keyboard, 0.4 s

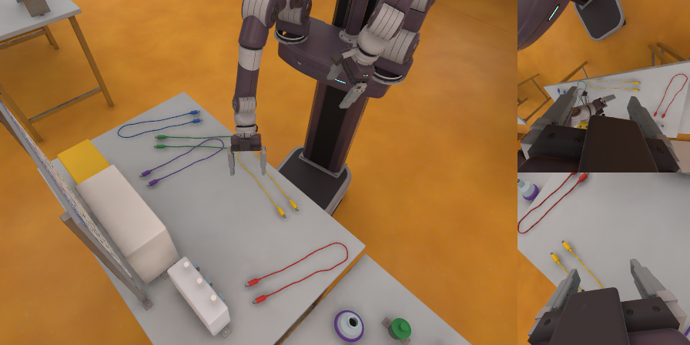R -18 878 652, 6 79 -61, -99 11 5, 94. L 241 600 739, -24 96 13, 25 19 -95, 94. Base. Camera 966, 2 80 59, 100 -2 0

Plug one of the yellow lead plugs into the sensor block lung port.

R> d121 f4 s47 k10 q27 j3 L> d1
